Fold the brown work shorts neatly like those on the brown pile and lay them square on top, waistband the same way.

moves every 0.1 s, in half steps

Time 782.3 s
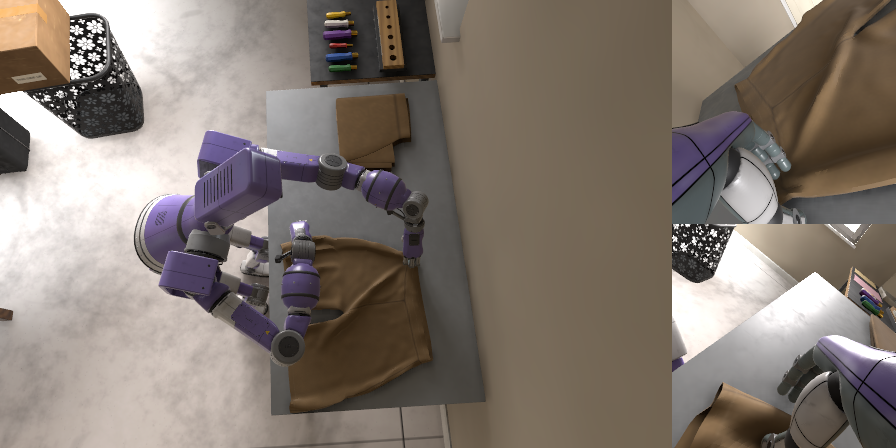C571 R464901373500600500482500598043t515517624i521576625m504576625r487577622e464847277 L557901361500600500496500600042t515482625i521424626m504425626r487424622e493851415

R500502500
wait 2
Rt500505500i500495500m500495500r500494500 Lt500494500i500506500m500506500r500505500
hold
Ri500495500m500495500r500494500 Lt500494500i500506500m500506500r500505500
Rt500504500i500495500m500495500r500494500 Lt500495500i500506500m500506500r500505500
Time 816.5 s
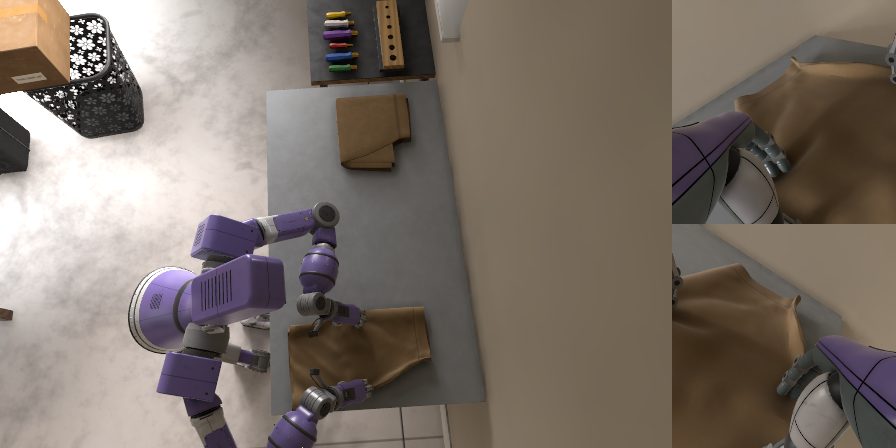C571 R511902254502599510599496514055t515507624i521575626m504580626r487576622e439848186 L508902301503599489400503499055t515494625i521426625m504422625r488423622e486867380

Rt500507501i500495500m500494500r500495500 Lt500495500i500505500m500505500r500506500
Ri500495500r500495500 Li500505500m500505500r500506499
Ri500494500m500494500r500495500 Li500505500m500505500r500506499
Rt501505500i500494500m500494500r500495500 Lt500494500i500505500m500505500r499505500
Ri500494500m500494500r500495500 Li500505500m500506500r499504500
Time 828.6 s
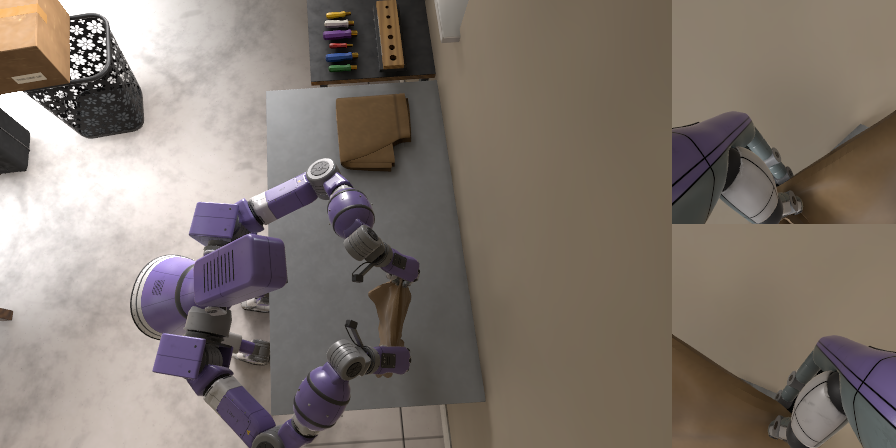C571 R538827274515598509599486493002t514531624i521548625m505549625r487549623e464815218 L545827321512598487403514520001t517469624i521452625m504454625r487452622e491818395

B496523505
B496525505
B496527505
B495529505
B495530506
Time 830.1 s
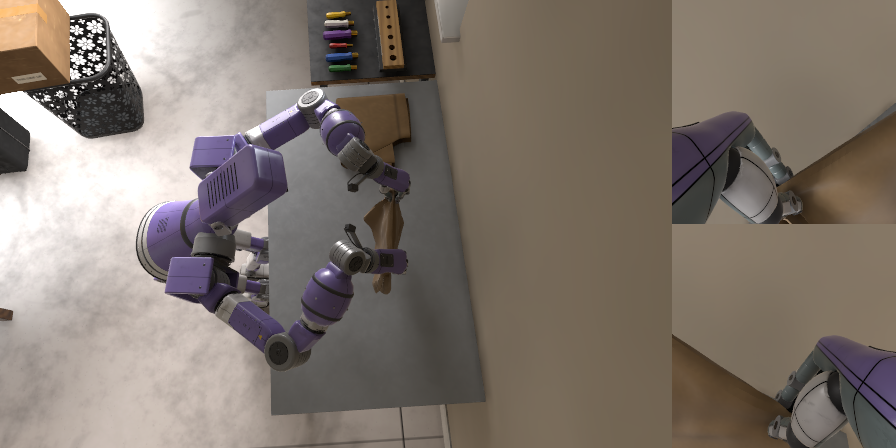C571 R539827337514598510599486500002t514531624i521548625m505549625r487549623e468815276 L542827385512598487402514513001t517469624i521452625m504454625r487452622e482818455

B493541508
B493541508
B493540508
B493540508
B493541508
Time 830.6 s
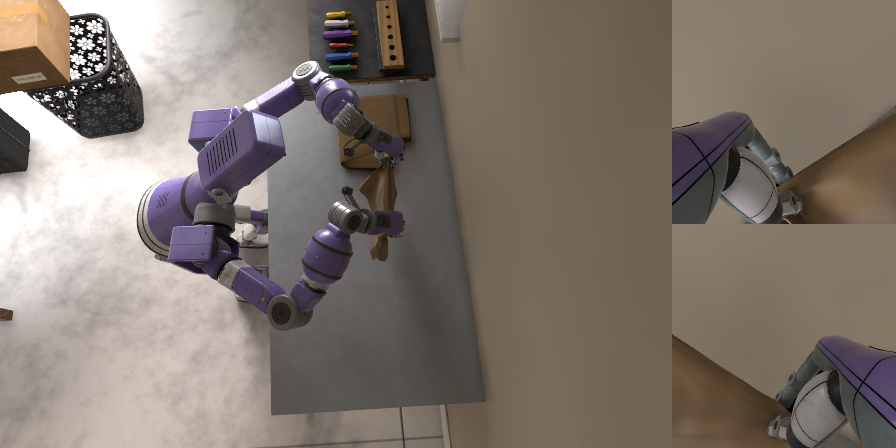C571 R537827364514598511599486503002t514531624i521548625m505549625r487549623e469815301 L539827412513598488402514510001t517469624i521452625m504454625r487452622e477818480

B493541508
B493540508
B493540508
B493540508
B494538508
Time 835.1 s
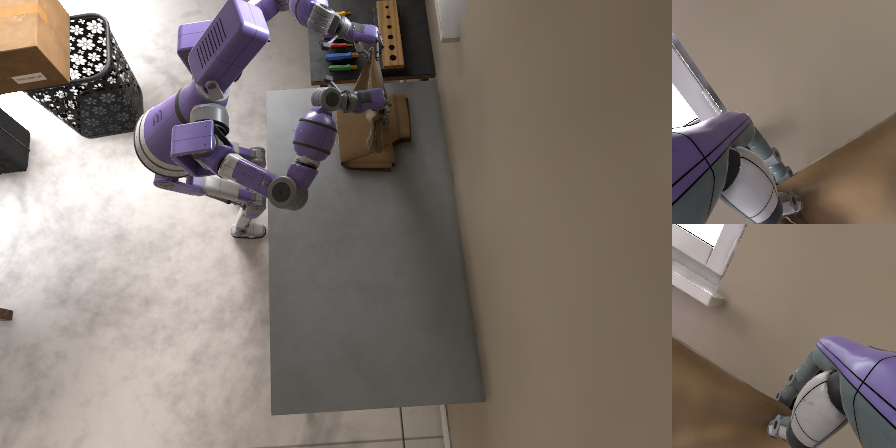C571 R533826459541590516590457513002t515532624i521548625m505549625r487549623e463821384 L530826507542590490410543500001t517469624i521452625m504453625r487452622e451823571

R519500502504500475500 L518500503500500474500
R518500503504500475500 L518500503501500476500
R518500503504500475500 L519500502500500477500
R517500501503500477500e496514492 L518500503499500479500
R517500501503500480500 L515500504499500479500e494516508
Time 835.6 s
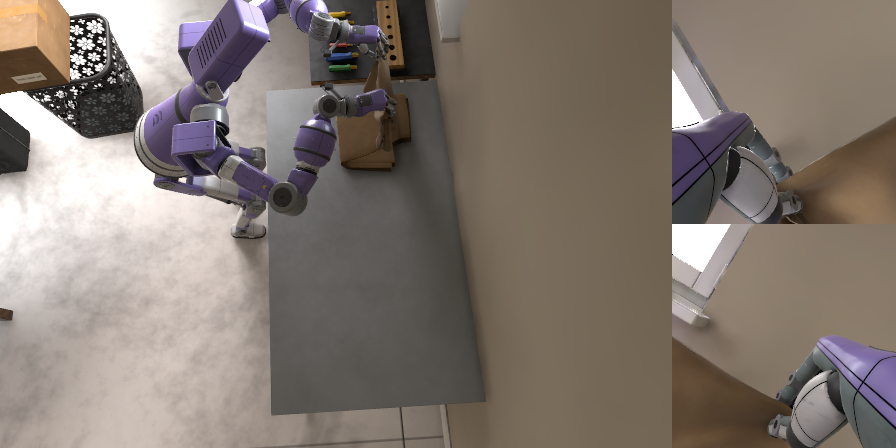C571 R539826460559578519578438511002t515532623i521549625m505549626r487549623e463826381 L536826508561579490421561500001t517469624i521452625m504453625r487452622e450829573

R512498501502500484500m500486492 L512500501501500483500e495510506
R509500502501500488500 L509500502501500488500
L504500501500500493500
hold
hold
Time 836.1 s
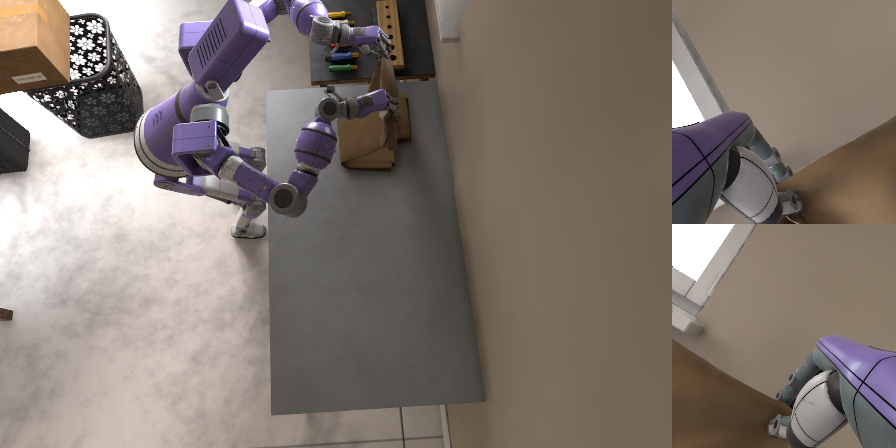C571 R541826460564574520574433510002t515532623i521549625m505549626r487549623e463828381 L537826508566574490426567500001t517469624i521452625m504453625r487452622e449831574

hold
hold
hold
hold
hold
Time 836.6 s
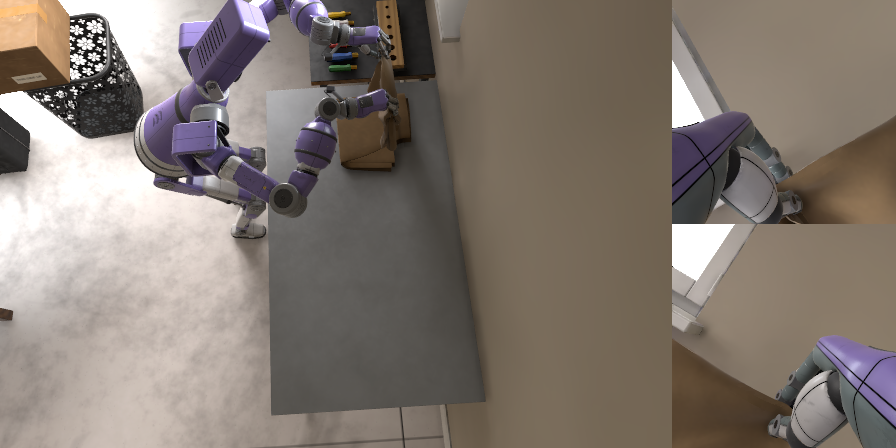C571 R541826460564574520574433510002t515532623i521549625m505549626r487549623e463828381 L537826508566574490426567500001t517469624i521452625m504453625r487452622e449831574

hold
hold
hold
hold
hold
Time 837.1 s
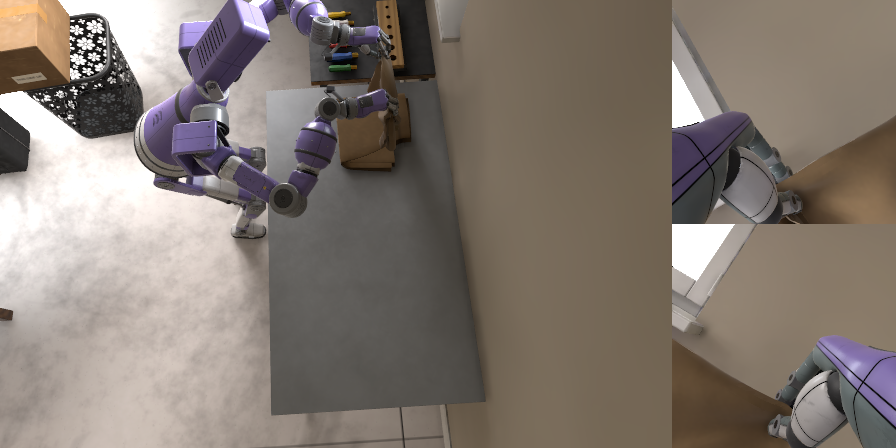C571 R541826460564574520574433510002t515532623i521549625m505549626r487549623e463828381 L537826508566574490426567500001t517469624i521452625m504453625r487452622e449831574

hold
hold
hold
hold
hold
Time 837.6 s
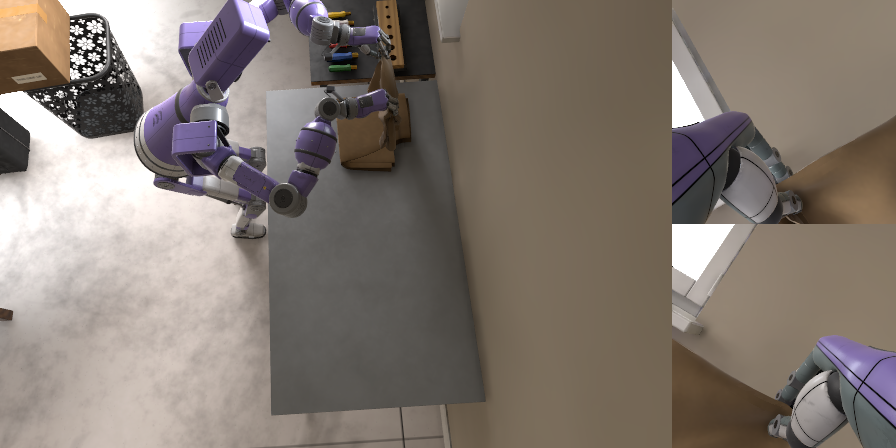C571 R541826460564574520574433510002t515532623i521549625m505549626r487549623e463828381 L537826508566574490426567500001t517469624i521452625m504453625r487452622e449831574

hold
hold
hold
hold
hold
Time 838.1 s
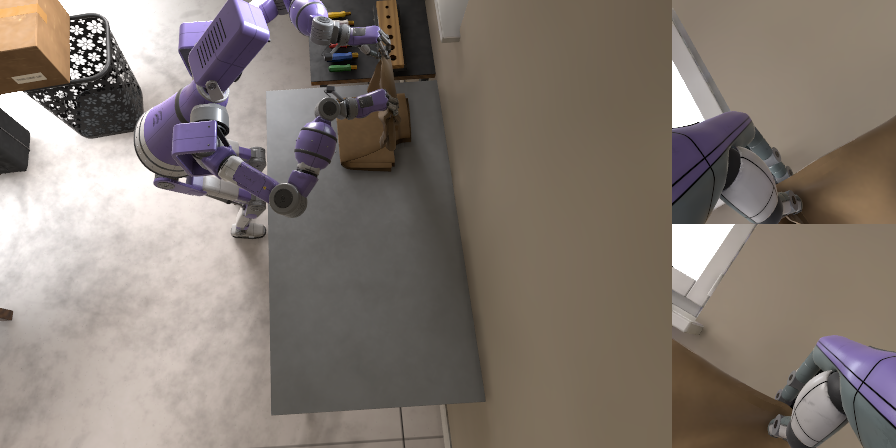C571 R541826460564574520574433510002t515532623i521549625m505549626r487549623e463828381 L537826508566574490426567500001t517469624i521452625m504453625r487452622e449831574

hold
hold
hold
R513500500502500494500 L514500501499500494500
R529502502501500488500 L529500502499500489500
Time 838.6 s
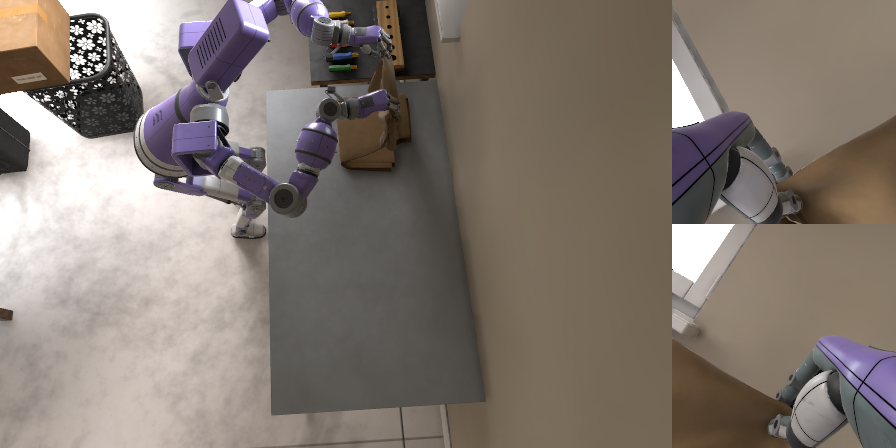C571 R543826460566572520572431510001t515532623i521549625m505549626r487549623e463829381 L539826508568572490427569500001t517469624i521452625m504453625r487452622e449832574

R543504503502500484500 L542502505499500482500
R550504503504500478500 L549502505500500477500
R553506503505500474500 L552506505500500474500
R552508502504500472500i496472484m500485491 L553508503499500472500e511534483
R549510502504500472500 L550510503499500472500
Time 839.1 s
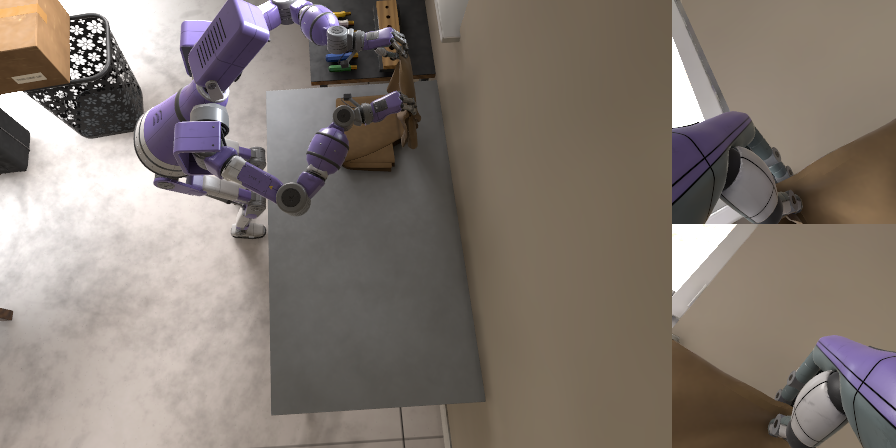C571 R557827461580556522556418508001t515533623i521549625m505550626r487549623e466837385 L554827509582556490444583500001t517469624i521451625m504453626r487452622e452839570

R545514504505500471500t506543477 L545514504499500472500
R542532502505500471500e506562525 L540532503500498470500
R536550502504500472500e500566523 L535550504499498472500
R519566502503500477500e493574520 L517566501500500477500
R497574500502500484500m501484491e484572511 L498572499501500483500
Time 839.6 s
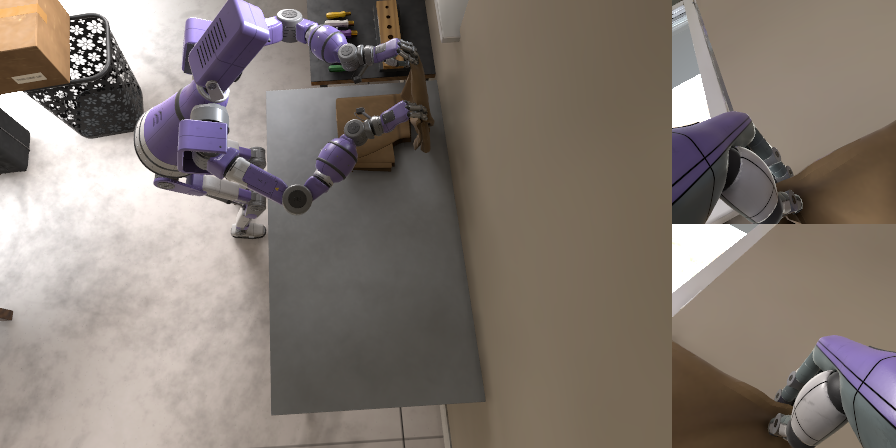C571 R566838462590536524536407505001t515533624i522550626m505550626r487549623e466853391 L562839510593536490463593500001t517468624i521451625m504453626r487452622e453856564

R477574497502500491500t506543476e478556496 L478572499
R461572498 L461570498498500499500
R454568497499500504500 L451564498499500504500
R450556497498500509500 L450556497501500508500e470520525
R452538496498500516500 L454536497501500516500e478496529
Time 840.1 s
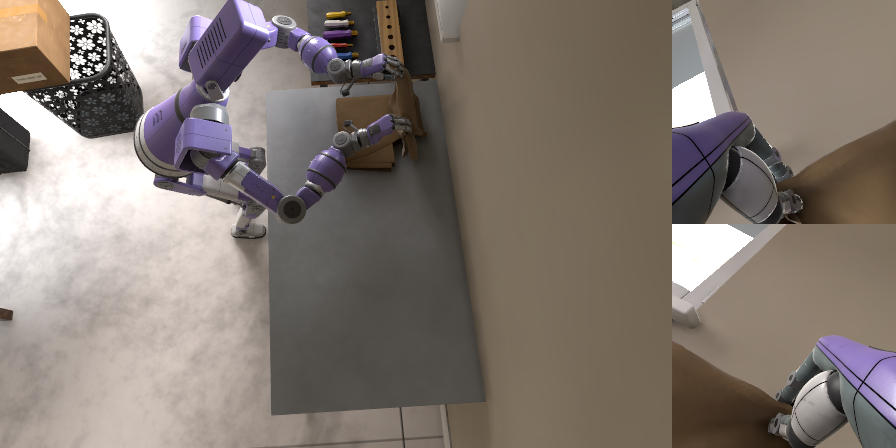C571 R554856461589539524538408505001t515534624i522550626m503550626r487548622e460864387 L551856509592539490461592500001t517468624i521451625m504453626r487452622e445867567

R458518495497500523500 L460518497500500523500e486480527
R461506498495500526500 L460506497499500527500e492470527
R461506498495500529500 L461508498500500530500
R464504498495500529500 L464504498501500528500
R466506499495500529500 L467506497501500528500
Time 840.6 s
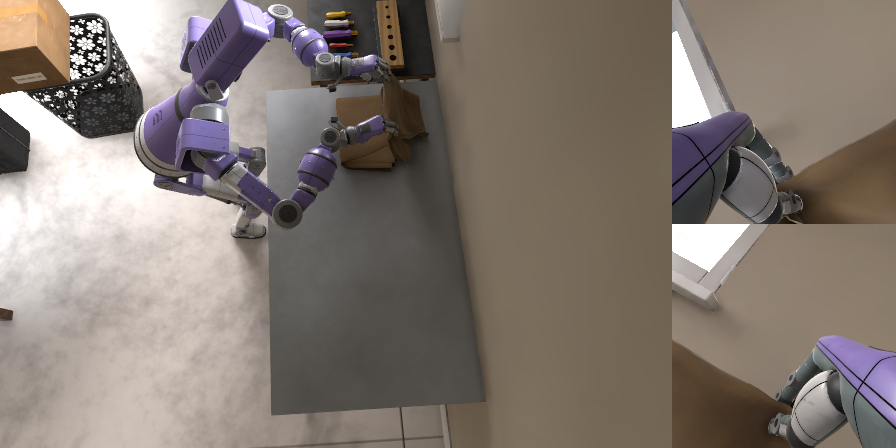C571 R544859460577560522560420508001t515534624i522550626m503549626r487548622e458858381 L540858508579560490440580499001t517469624i521451625m504453626r487452622e443861574

R467506497495500529500 L467506497500500530500
R468508498495500529500e504466488 L468508498501500528500
R470508497496500528500e505466491 L470508497501500528500
R471508498496500528500 L470508497501500528500
R471508498495500529500 L471508498501500528500e505468506
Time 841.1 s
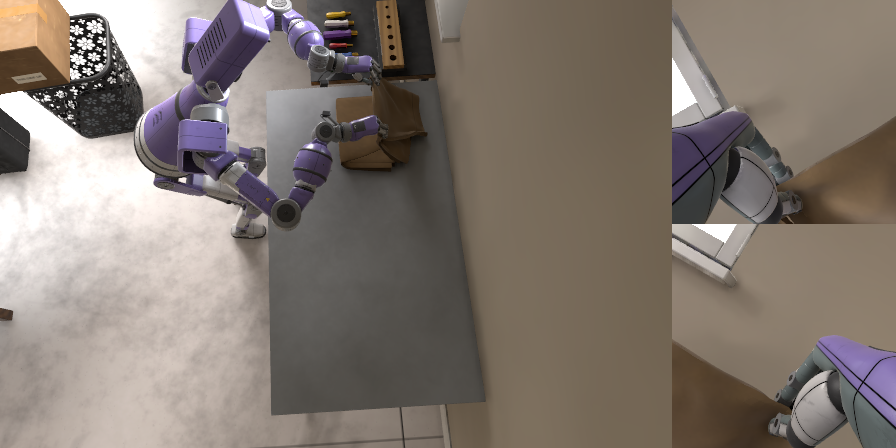C571 R535862460559578520578439511001t515533624i522550626m503549626r487548622e459850378 L531862507561579490421561500001t517469624i521452625m504453626r487452622e443854576

R473510499495500529500 L473510499501500528500
R476510499495500526500 L476510499499500527500
R478508499497500523500 L480508497499500524500
R484506498498500519500 L484506498500500520500
R488504499497500513500 L488504499502500514500
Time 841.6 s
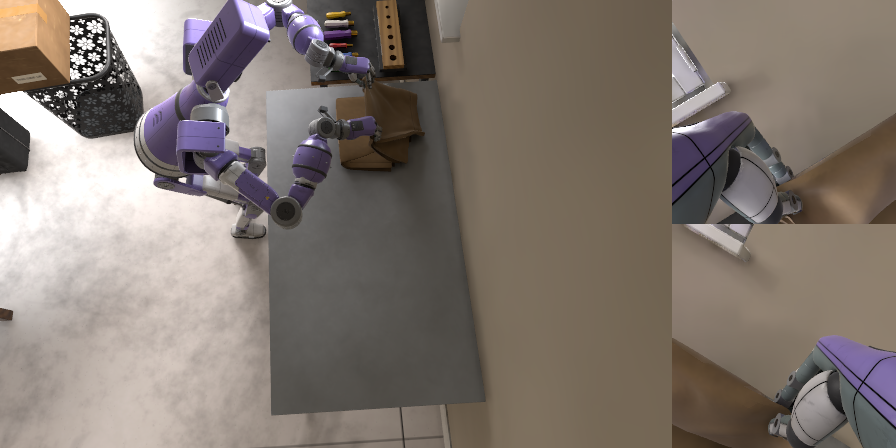C571 R529865460542589517589456513001t515533624i522550625m503549626r487548622e460846378 L525865507544589489410544499001t517469624i521452625m504453625r487452622e445849576

R494502501497500508500 L494502501500500507500
R497500500
hold
hold
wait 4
R494504498 L493504500
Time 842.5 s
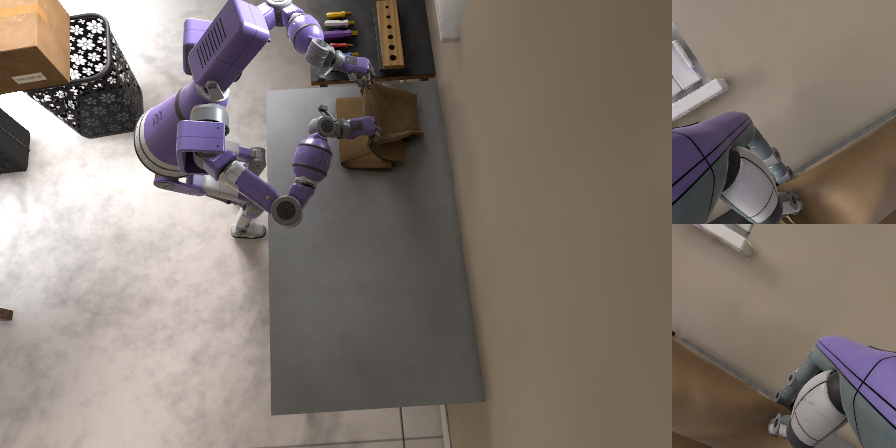C571 R528865460539591516590459513001t515533624i522550625m503549626r488548622e460845378 L524865507541591489409541499001t517469624i521452625m504453625r487452622e445848576

R484510498 L484510498
R477518497 L476518499
R472522496501500498500 L471522498501502498500
R470528497 L468528498
R467530497501500498500e485512486 L467530500501500498500
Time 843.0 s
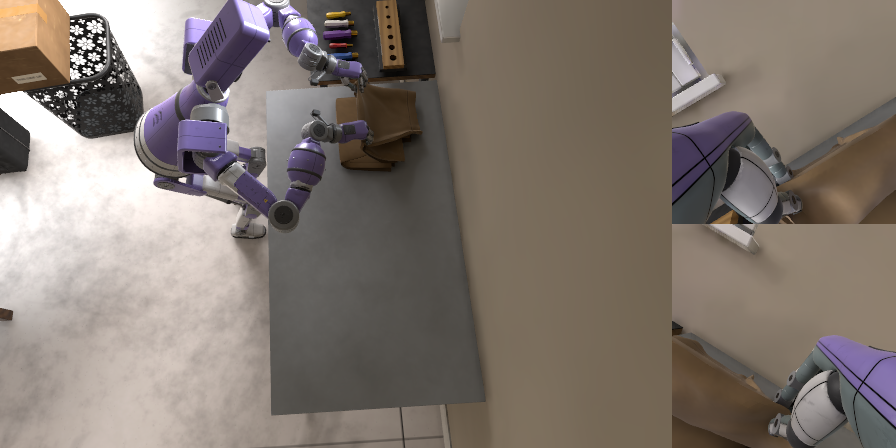C571 R521871459540590517590458513001t515533624i522550625m503549626r488548622e457849376 L518871507542590489409542500001t517469624i521452625m504453625r487452622e442851578

R467532497501500496500e484514488 L467534500502500497500
R467534497501500496500e483520487 L467534497502500494500
R468538498502500494500e483524489 L468536498500500493500
R470538497500500493500 L468540498499500494500
R473538499500500493500 L471538498499500494500
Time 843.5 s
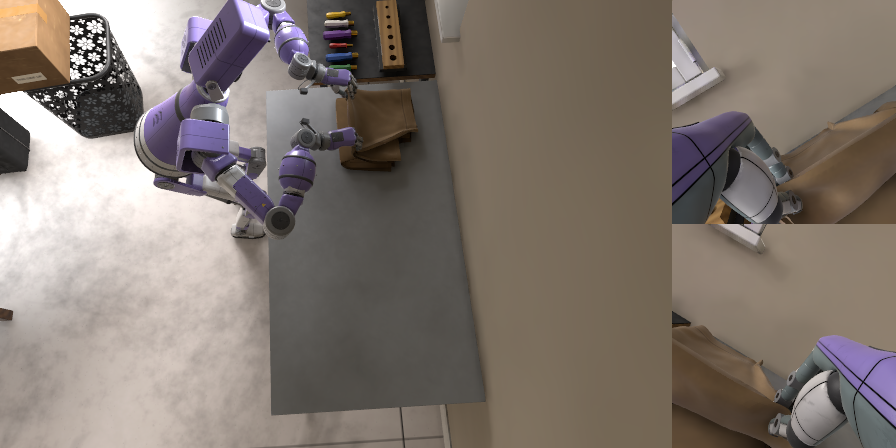C571 R513880458545588518587453512001t515533624i522550625m503549626r488548622e453854372 L510880506546588490412547500001t517469624i521452625m504453625r487452622e436857581

R476540499500500493500 L476538499500500493500e480520507
R478538499500500493500 L478538499500500493500e481518505
R481534498 L481534498499500494500e482518504
R484528498501500496500 L486530499499500494500e485516503
R490520500 L490522500
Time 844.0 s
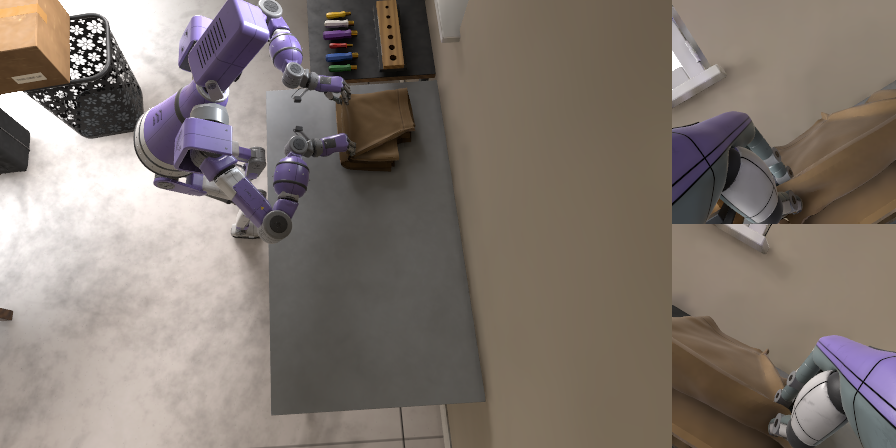C571 R508889458550585518584448512001t515533624i522550625m503549626r488548622e449860371 L505890506552585490415553500001t517469624i521452625m504453625r487452622e431862582

R494514501 L494514501
L497506500
R500502500500500500500
R500500500
hold
R497500500 L497502500
R494500498 L494502501
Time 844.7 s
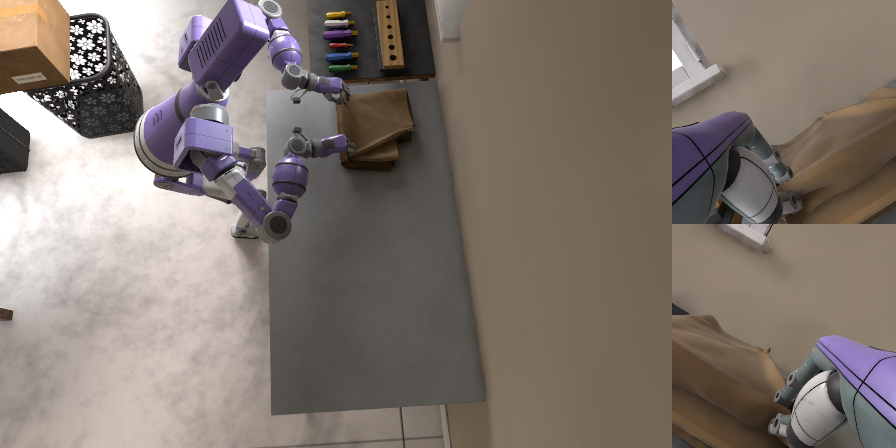C571 R507890458550584518584447512001t515533624i522550625m503549626r487548622e448861371 L504890506553584490415553500001t517469624i521452625m504453625r487452622e431863582

R491498498 L492502501
R491498498498502499500 L490502500
R491498498 L490502500
R490498500 L490502500
L493502500
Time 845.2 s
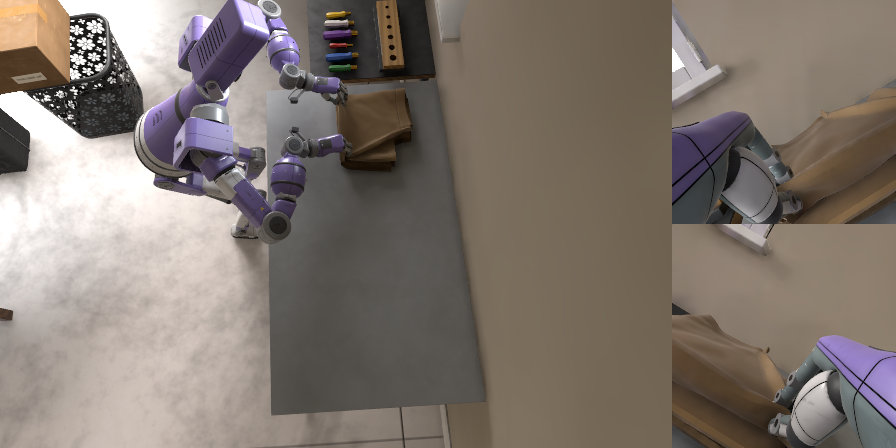C571 R505890458551584518584447512001t515533624i522550625m503549626r487548622e447862371 L502890506553584490415553500001t517469624i521452625m504453625r487452622e430863582

hold
hold
L500500500
hold
L500500500500500500500
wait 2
Rt506539480i496476487m502488492r500502500 L499502502t504461480i497522487m501510493r500498500
